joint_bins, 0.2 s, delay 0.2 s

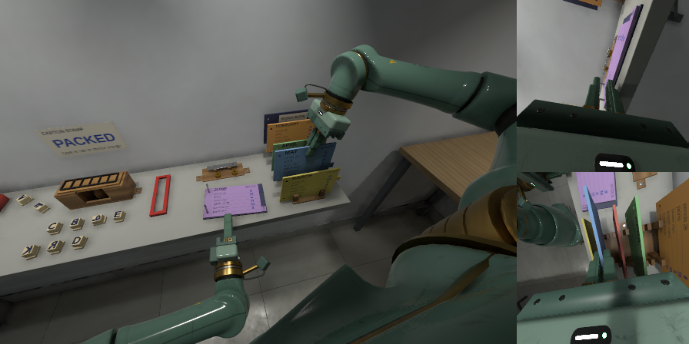R joints 102 86 -92 112 -105 98 -74, 401 -390 174, 7 30 -95, 94 -35 -4, 5. L joints 49 4 -108 90 98 91 -11, 416 -130 27, 89 -45 2, 2 -1 -100, 12. Torso joints 336. Base. Head -33 46. Camera 133 -45 513, 58 -38 -72, -55 -83 0

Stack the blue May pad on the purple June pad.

133 107 134 113 137 147 135 0 125 128 127 121 96 136 132 28 128 128 128 128 128 128
